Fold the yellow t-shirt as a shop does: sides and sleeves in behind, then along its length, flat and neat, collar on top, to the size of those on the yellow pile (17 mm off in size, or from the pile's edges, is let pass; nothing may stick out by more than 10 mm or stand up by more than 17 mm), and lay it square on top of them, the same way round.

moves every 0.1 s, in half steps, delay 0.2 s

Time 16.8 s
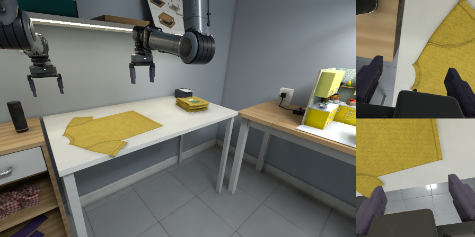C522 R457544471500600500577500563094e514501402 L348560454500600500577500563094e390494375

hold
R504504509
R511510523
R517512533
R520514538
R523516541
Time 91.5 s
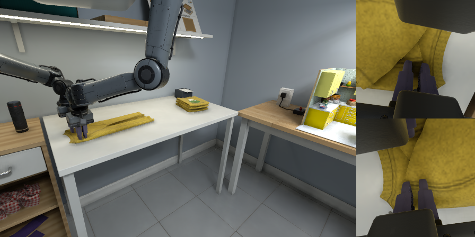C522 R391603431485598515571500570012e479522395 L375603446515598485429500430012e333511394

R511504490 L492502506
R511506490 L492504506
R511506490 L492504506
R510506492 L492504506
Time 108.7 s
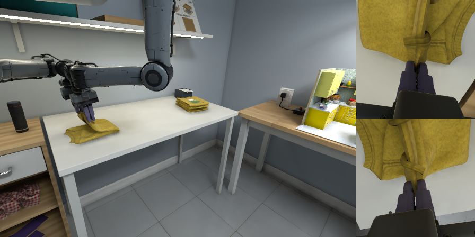C522 R404582433509599509571488569007e482522401 L379582457508599508429511430006e356521376

hold
hold
Re506500493
hold
Re507502489
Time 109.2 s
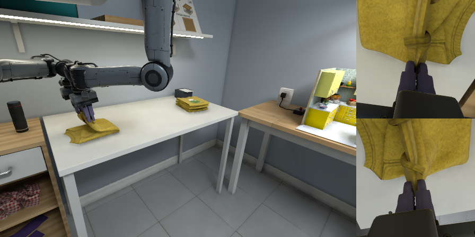C522 R403582433508599509571488569007e482522401 L379582457508599508429511430006e356521376

R499502498502500499500 L498502500502500499500
R493506494508500492500 L495506497509500490500
R484510490514498485500 L490510491516500483500
R481518485517498481500 L482518488519500480500
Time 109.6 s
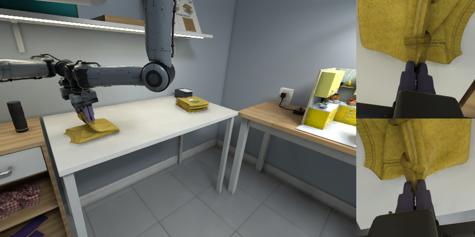C522 R403582432510599510571486569007e482522402 L379582457510599509429513431006e353521374

R483526484520500478500 L483526484522500476500
R485532486522502476500 L485532484524500477500
R483534486522500478500 L483534486524500477500
R484536488519500480500 L484534488522500478500
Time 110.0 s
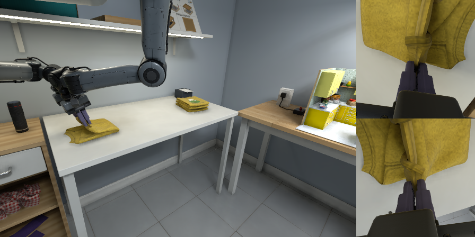C522 R399587429525594524567465566007e471519413 L375587454525594524433534434006e339521360

R488534491517500481500 L486534488519500480500
R492528492513500487500 L490528491516500485500
R495520495510500492500 L493522494511500490500
R499510498505500495500
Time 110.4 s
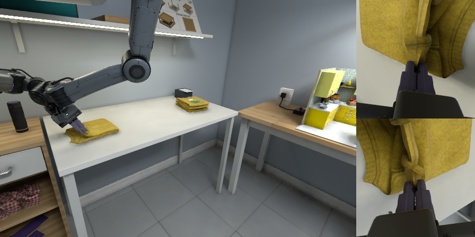C522 R396594427537585536561448560007e460517412 L372594452537585536439552440006e336519352

hold
hold
R500500500
hold
